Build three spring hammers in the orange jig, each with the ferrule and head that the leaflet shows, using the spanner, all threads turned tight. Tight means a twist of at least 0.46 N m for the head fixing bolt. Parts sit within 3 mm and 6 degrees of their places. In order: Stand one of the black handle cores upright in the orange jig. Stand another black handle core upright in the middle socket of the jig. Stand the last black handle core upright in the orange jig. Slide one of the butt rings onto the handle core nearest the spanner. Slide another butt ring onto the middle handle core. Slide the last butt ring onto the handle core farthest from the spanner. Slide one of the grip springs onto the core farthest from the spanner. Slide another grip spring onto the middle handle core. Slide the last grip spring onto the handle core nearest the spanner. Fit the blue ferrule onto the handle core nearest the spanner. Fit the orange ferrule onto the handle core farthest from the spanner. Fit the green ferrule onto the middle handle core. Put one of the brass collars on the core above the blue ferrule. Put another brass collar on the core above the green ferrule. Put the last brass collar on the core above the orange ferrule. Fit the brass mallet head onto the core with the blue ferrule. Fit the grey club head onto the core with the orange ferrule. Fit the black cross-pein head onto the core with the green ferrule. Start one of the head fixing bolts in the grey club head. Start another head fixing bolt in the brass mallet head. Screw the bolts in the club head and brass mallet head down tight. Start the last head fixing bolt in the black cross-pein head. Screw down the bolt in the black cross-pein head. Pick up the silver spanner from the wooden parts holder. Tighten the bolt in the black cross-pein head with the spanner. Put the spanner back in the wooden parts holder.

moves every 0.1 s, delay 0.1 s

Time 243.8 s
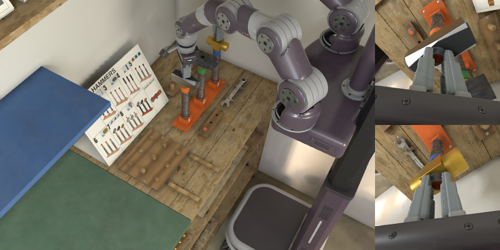C552 R535791596500600500457500590015e573680570 L503792542500600500483500599015e539690501

R501499499501561500500 L500499499500560500500
R500499499500548500500 L501499499500548500500
R500499499500523500500 L501499499500524500500
hold
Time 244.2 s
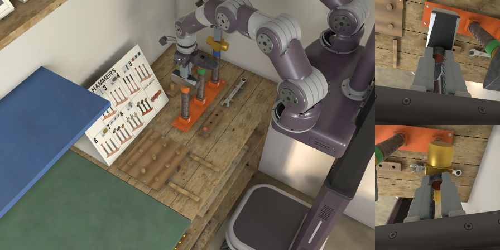C552 R535791596500600500530500595015e573680570 L503792542500600500554500584015e538690501

hold
R501499499500500500510 L501499499500499500510
hold
hold
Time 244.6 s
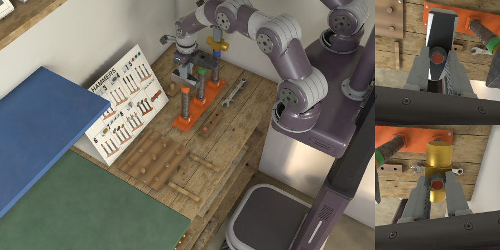C552 R535791596500600500532500595025e573680570 L503792542500600500555500583025e538690501

hold
R501499499500496500500 L500499498501496500500
R501499499500476500500 L500499498501476500500
R501499499500453500500 L501499499500454500500
R500499499500442501500 L501499499500442500500
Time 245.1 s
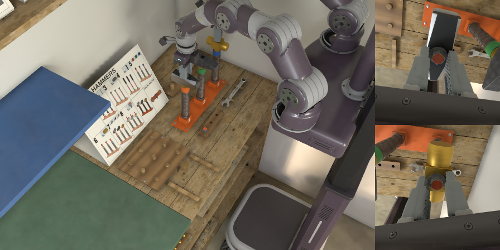C552 R535791596500600500518500598025e573681570 L503792542500600500543500590025e538690501

R501499499500441501500 L501499499500440500500
R501499499500440500500e499501500 L501499499500440500500e501504499
R501498498500440500500 L501499499500440500500
R501499498500440500500 L501499499500440500500
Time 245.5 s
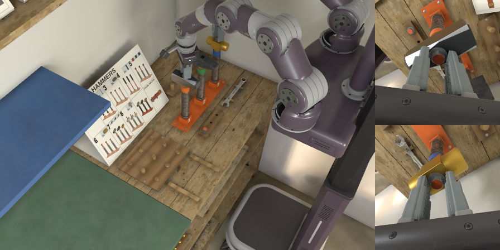C552 R535791596500600500436500577025e573680570 L503792542500600500459500591025e539690501

R500499499500440500500 L501499498500441499500
R500499499500440500500 L501499499501441500500
R501499499499440500500 L500499499500439500500
R501499499499440500500 L501499499500440500500
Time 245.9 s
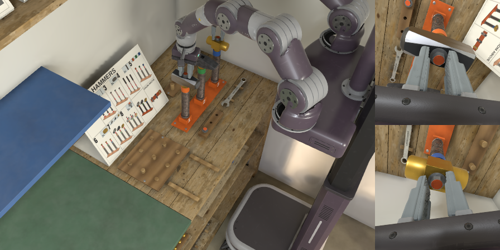C552 R535791596500600500400500499025e573680570 L503792542500600500404500526025e539690501

R501499499500441500500 L501499499500441500500
R501499499500441500500 L501499499501440500500
R501499499500440500500 L500499499501440500500
R501499499500440500500 L500499498500441500500
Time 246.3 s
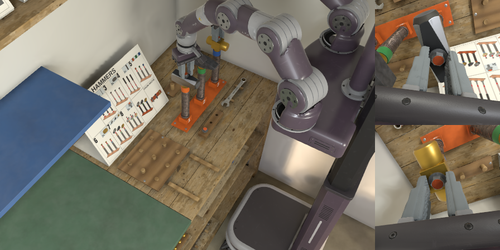C552 R535791596500600500437500422025e573681570 L504792542500600500419500441025e539690501

R501499499500440501500 L501499498500440499500
R500498499500440501500 L501499499501440500500
R500498499500439500500e499501500 L501499499501439500500e500504499
R501499499500440500500 L501499499500440500500
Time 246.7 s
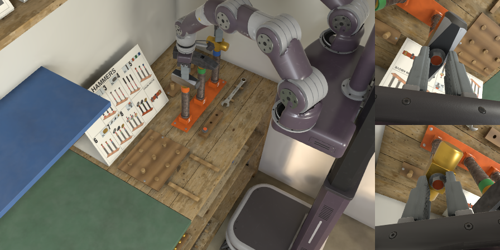C552 R535791596500600500521500402025e573681570 L503792542500600500494500400025e538690501

R501499498500440500500 L500499499500440500500
R501499499500440500500 L501499499500440500500
R501499499500440500500 L501499499501440500500
R501499499500440500500 L501499499501440500500
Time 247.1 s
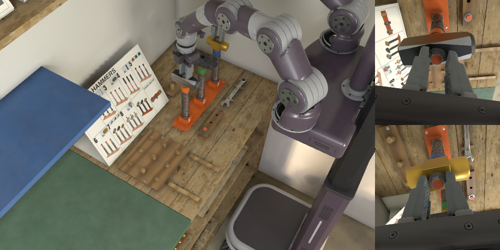C552 R535791596500600500589500454025e573681570 L503792542500600499573500432025e539691501

R500499499500441500500 L501499499501440500500
R500499499500440501500 L501499499500440500500
R501499499500444501496 L500499499500445500496
R501499499500465500500 L500499499500465500500
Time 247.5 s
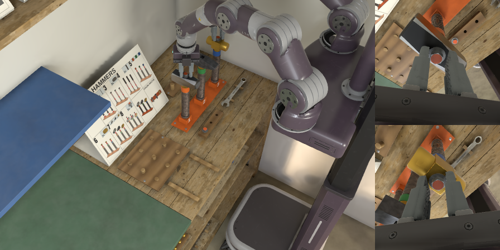C552 R535791596500600500592500540025e573681570 L503792542500600500599500514025e539690501

R501499499500487500496 L501499498500487500496
hold
R501499499500501500496 L501499499500500500496
R501499499500501500500
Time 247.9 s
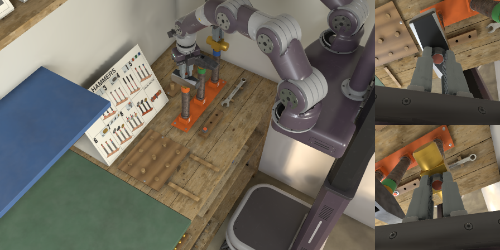C552 R535791596500600500575500567018e573681570 L503792542500600500590500544018e538690501

R501499499500504500500 L501499499500504500496
R501499499500525500500 L501499499500525500500
R501499499500547500500 L501499499500547500500
R501499499500558500500 L501499499500558500500
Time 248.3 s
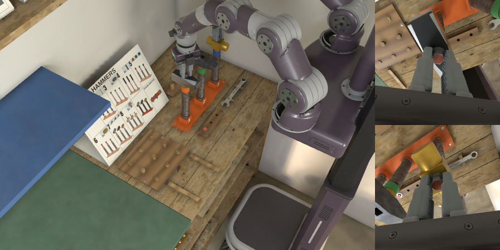C552 R535791596500600500584500555017e573681570 L503792542500600500595500531017e538690501

R500499499500559500500 L501499499500560500500
R500499499501560500500e498502500 L501499499500560500500e500504498
R501499499501560500500 L501499499500560500500
R501499499500560500500 L501499499500560500500
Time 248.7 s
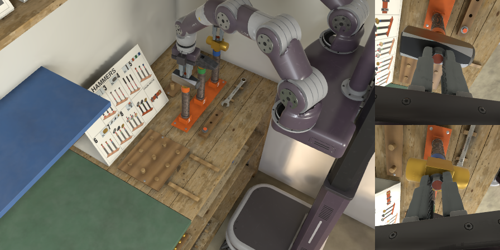C552 R535791596500600500596500471017e573681570 L503792542500600500585500447017e539690501

R501499499500559500500 L501499499500559500500
R500499499500560500500 L501499499500560500500
R500499499500560500500 L501499499500560500500
R501499499500560500500 L501499498500560500500
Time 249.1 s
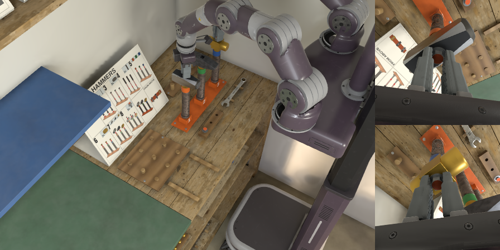C552 R535791596500600500539500408017e573681570 L503792542499600500513500401017e539690501

R501499499500561500500 L501499498500561500500
R501499499500561500500 L501499499500560500500
R501499499500559500500 L501499499500559500500
R501499499500559500500 L501499499500560500500
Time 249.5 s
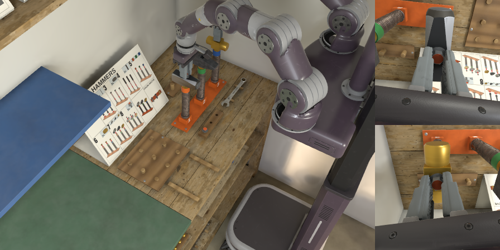C552 R535791596500600500452500412017e573681570 L503792542500600500431500428017e538690501

R500499499500560500500 L501499499500560500500
R500499499500560499500 L501499499500559500500
R501499499500560499500 L501499498500560500500
R501499499501559500500e499502501 L501499498500560501500e501504499
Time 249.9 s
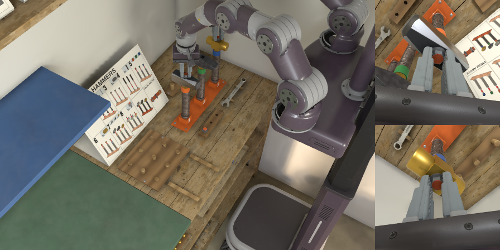C552 R535791596500600500402500481017e573681570 L503792542500600500400500507017e538690501

R501499498501559500500 L501499498500559501500
R501499498501560500500 L501499499500560501500
R501499499500560500500 L501499499500560501500
R501499500500561500500 L501499499500561500500
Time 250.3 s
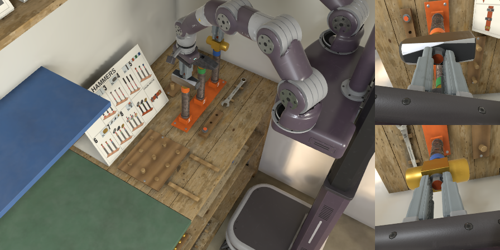C552 R535791596500600500422500563017e573681570 L503792542500600500442500581017e539691501

R501499499500560500500 L500499499500559500500
R501499499500559500500 L500499499500559501500
R501499499500555500500 L501499499500555501500
R501499499500536500500 L501499499500536500500
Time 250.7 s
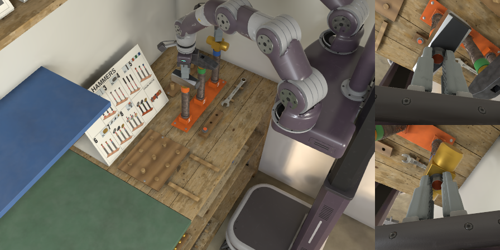C552 R535791596499600500500500600017e573681570 L503792542500600500527500596017e538691501

hold
L501499498500502500500
hold
R501498499500500500510 L501499499500500500510
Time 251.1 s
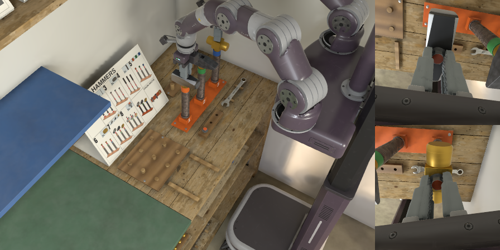C552 R535791596499600500532500595017e573681570 L503792542500600500555500583017e538691501

R501498499500500500508 L501499499500500500508
hold
hold
R500499499500496500500 L500499499500496500500
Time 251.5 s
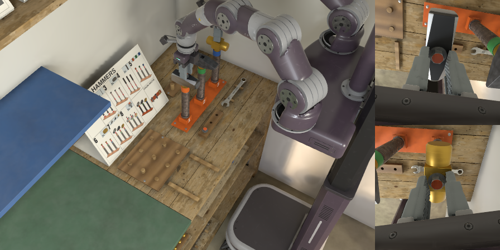C552 R536791596499600500532500595025e574681570 L503792542500600500556500583025e538691501

R500500499500476500500 L500499499500475500500
R501500498500453500500 L501499499501453500500
R501499498500442500500 L501499499501443500500
R501498499500440500500 L501499498500440500500
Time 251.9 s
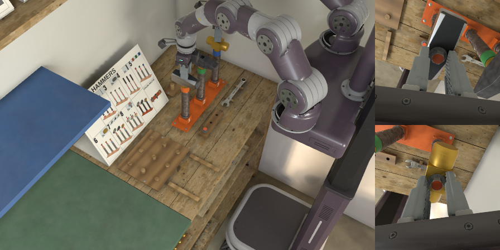C552 R535791596500600500497500600025e573681570 L503793542500600500524500597025e538690501

R501498499500440500500 L501499498500439500500
R501499499500440500500 L501499499500439500500
R501499499500440501500 L501499499500441499500
R501499499500440501500 L501499499500440499500
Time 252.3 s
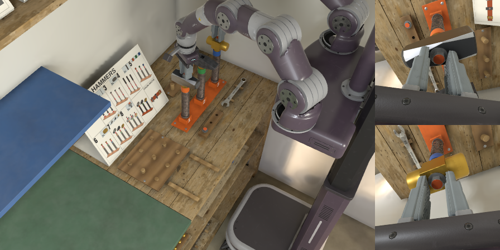C552 R535791596500600500421500562025e573681570 L503792542499600500440500580025e538690501

R501499499500440500500 L500499499500440500500
R500499499500440500500 L501499499500441500500
R500499499500440500500 L501499499500440500500
R501499499500441500500 L501499499500440500500
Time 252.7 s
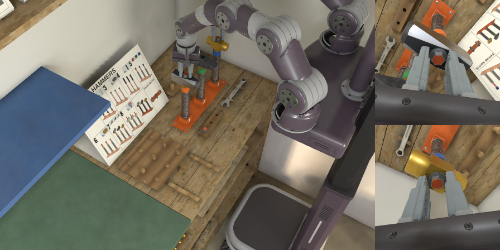C552 R535791596500600500403500477025e574681570 L503792542500600500400500504025e538690501

R501499499500440500500 L501500498501439500500
R501499499500440500500 L501500499501440500500
R501499498500439500500 L501499499500440500500
R501499499500439500500e499500500 L501499499500440499500e500505499
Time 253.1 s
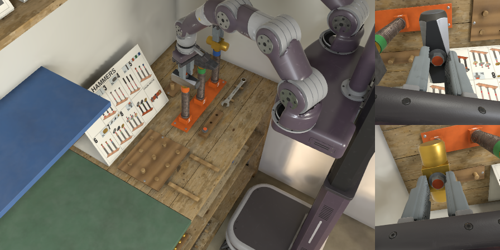C552 R535791596500600500455500411025e574681570 L503793542500600500434500425025e538690501

R500499499500440500500 L500499498500439500500
R501499499500440500500 L500499499501439500500
R501499499500440500500 L501499499501440500500
R501499499500439500500 L501499499500440500500
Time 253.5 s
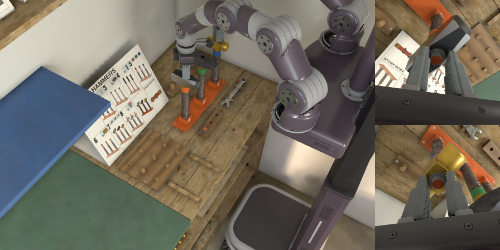C552 R535791596500600500541500409025e573681570 L503793542500600500516500401025e538690501

R501499499500440500500 L501498499500441500500
R501499499500440500500 L500499499501440500500
R500499499500440500500 L500499499501440500500
R500499498500441501500 L501499499500440500500
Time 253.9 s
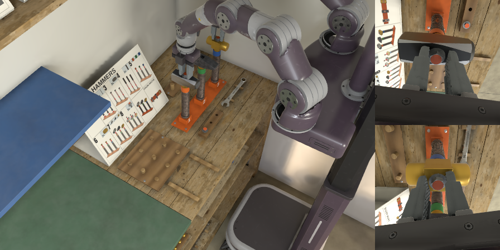C552 R536791596500600500597500475025e573681570 L503792542500600500587500450025e538690501

R501499498500440501500 L501499499500440500500
R501498499500444500496 L501499499500444500496
R501498499500465500500 L501499498500465500500
R501499499500487500496 L501499498500487500496
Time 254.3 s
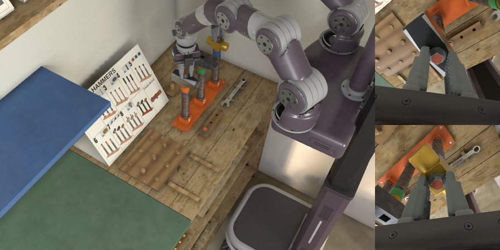C552 R535791596500600500582500557021e573681570 L503792542500600500594500533022e538690501

hold
R500499499500500500496 L501499499500500500496
hold
R501499499500500500496 L501499499500500500496
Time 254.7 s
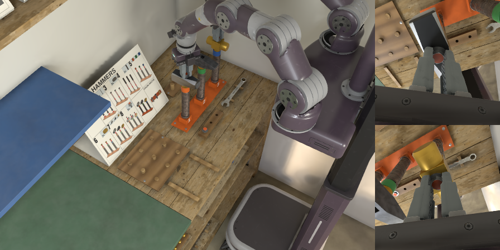C552 R535791596500600500575500566015e573681570 L503792542500600500590500545015e538690501

hold
R501499499500504500500 L501499499500504500500
R501499499500524500500 L501499499500524500500
R501499499500546500500 L501499499500546500500
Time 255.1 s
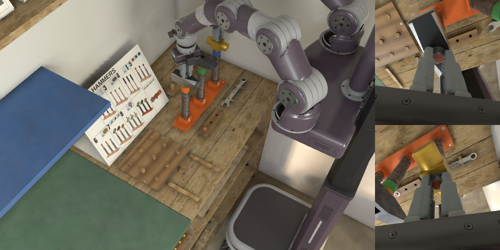C552 R535791596500600500579500562015e573681570 L503792542500600500592500539015e538690501

R501499499500556500500 L501499499500556500500
R500499499501558500500 L501499499500558500500
R500499499501558500500e498502499 L501499499500558500500e500505499
R501499499500558500500 L501499499500558500500
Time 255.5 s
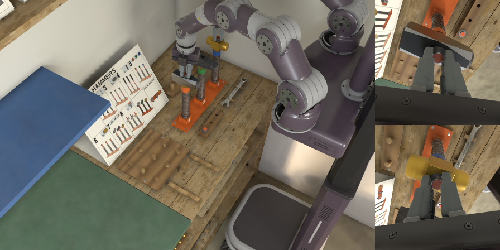C552 R535791596500600500599500485015e574681570 L503792542500600500592500460015e538690502

R501499499500558500500 L501500499500558500500
R501499499500558500500 L501500499500558500500
R501499499500558500500 L501500499500558500500
R501499499500557500500 L501500499500557500500
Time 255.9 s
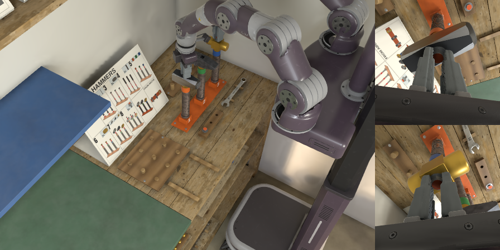C552 R535791596500600500554500416015e574681570 L503792542499600500529500404015e538690501

R500499499500558500500 L501500499500558500500
R500499499500558499500 L501500499500558500500
R501499499500559500500 L501500498500559500500
R501499499500558500500 L501500498500558500500
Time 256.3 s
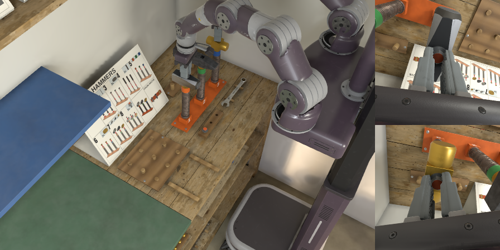C552 R535791596500600500471500404015e574682570 L503793542499600500447500415015e538690501

R501499499500558500500 L501500499499558500500
R500499499500558500500 L501500499499558500500
R500499499500559500500 L501500498500559500500
R501499499500557499500 L501500498500557500500
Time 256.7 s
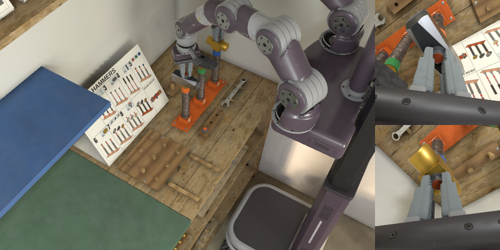C552 R535791596500600500409499460015e574682570 L503793542500600500401500485015e538690501

R501499499501557499500 L501500498500557500500
R501499499501559500500 L501500499500559500500
R500499499500558500500 L501500499500558501500
R500499499500558500500 L501499499500558501500
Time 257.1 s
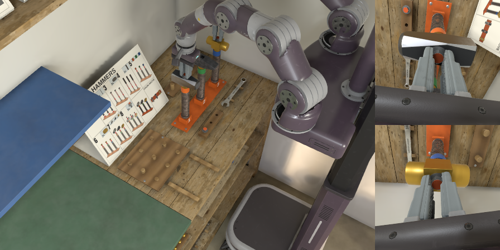C552 R535791596500600500409500542015e574682570 L503793542500600500423500564015e538690501

R501499499501559500500e498502500 L501499499500559500500e501504499
R501499499501558500500 L501499499500558500500
R501499499501558500500 L501499498500558501500
R501499499500555500500 L500499498500555501500
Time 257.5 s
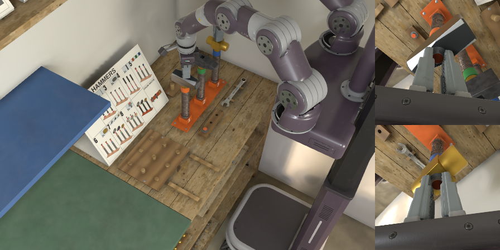C552 R535791596500600500472500596015e574682570 L504793542500600500498500600015e538691501

R501499499500534500500 L500499499500534500500
R500499499500513500500 L500499499500513500500
L501499499500503500500
hold
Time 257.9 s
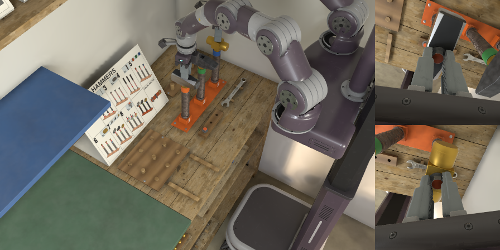C552 R536791596500600500513500599017e574682570 L503793542500600500538500592017e538691501

R500499499501501500515 L501499499500501500515
hold
hold
L500499499
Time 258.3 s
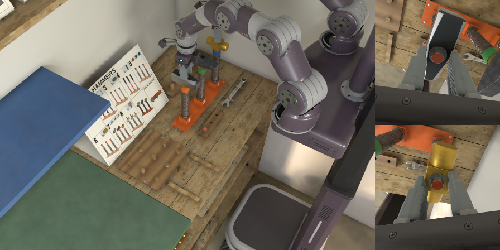C552 R535791596500600500513500599032e574682570 L503793542500600500539500592032e538691501

R501498499 L500498499
R501493499 L501493499
R501487499 L501487498
R501484499 L501484498
R501484499 L501485498
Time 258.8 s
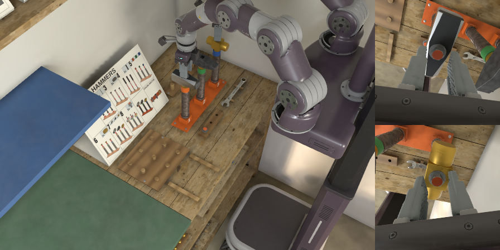C552 R535788596500600500514500599032e574680569 L503789542500600500539500592032e539689501

R501490499 L501490499
hold
hold
hold
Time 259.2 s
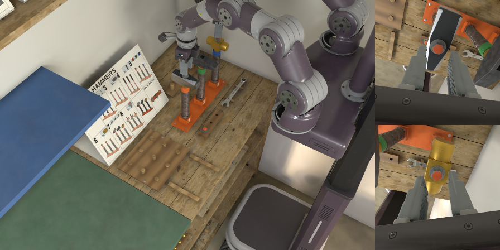C552 R535785596500600500513500599032e575677569 L503786542500600500539500592032e539686500

R503490486500489500500 L493493487500495500500
R507481471500476500500 L485488474500489500500
R510481454501461500500 L478493459501483500500
R512488444501450500500 L472504449500479500500
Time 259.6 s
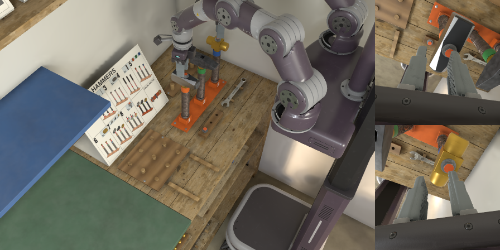C552 R537780588500600501490499599032e576672565 L499784536500600500529500596032e538683497

R512499440500445499500e497485470 L469511445500477500500
R512510441500443498500e492494471 L470513446500477500500
R511522445500442498500e488505472 L476512456499481500500
R511531448500441499500e484515473 L484509468499487500500
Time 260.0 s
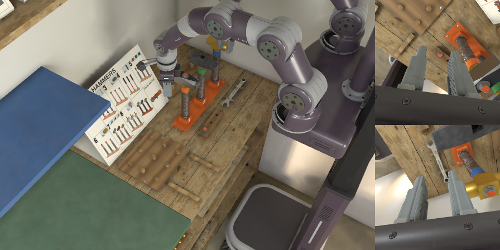C552 R541782564500600503421498561032e576665552 L486788513501600501496499600032e529683486

R510536453500442499500e481522474 L492503484499493501500
R510541456500443498500e478529474
R506545459500442498500e476536474
R502546462500442499500
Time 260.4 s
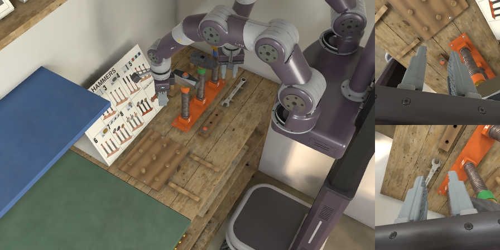C552 R544798544500600504402501481032e568673540 L483790507500600500487500599032e526684482

R496547466500442499500
R491547470500442499500
R482548475500442499500
R474548480500442499500
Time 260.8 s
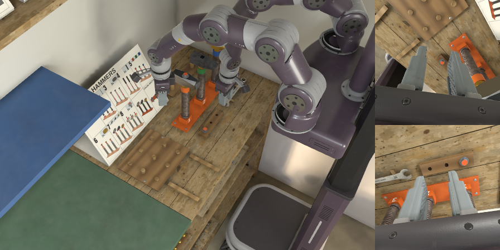C552 R540818531499600505450504414032e559691529 L482790507500600500487500599032e526684482

R467548488500442498500
R464545494500445499500
R471540498500456500500 L502499500
R481532500500470501500
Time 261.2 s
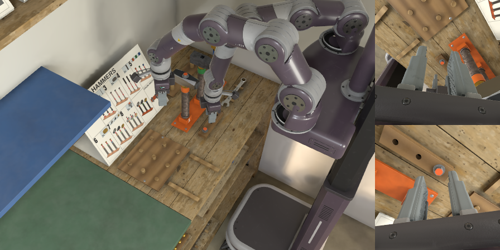C552 R526838526499600505528505404032e553714525 L482790507500600500487500599032e526684482

R490519500500485501500
R497506500500495501500
hold
hold
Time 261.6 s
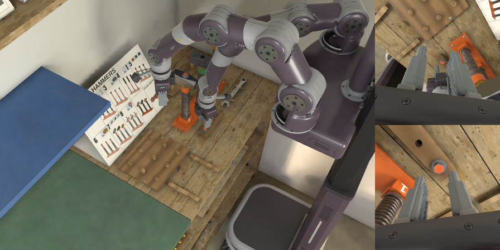C552 R522845526498600504547505412032e554725525 L483790507500600500487500599032e526684482

hold
hold
R501500501 L501499501
R501500502 L501499502
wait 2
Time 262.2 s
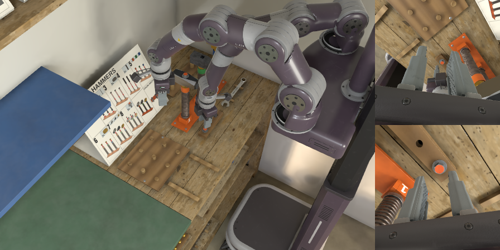C552 R522845526498600504547505412032e554725526 L482790508500600500487500599032e526684482

L502499500
hold
R502504500
R503512499500499500500
R504517499500498500500
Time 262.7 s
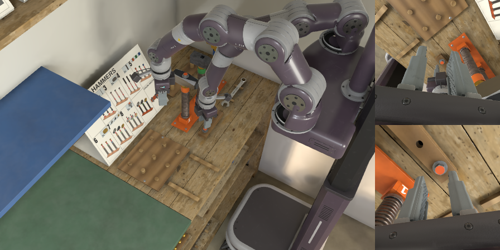C552 R522847526498600504547505412032e554726526 L483790508500600500487500599032e526684482

R503517499
R502516500
R501513500501499501500
R501509501
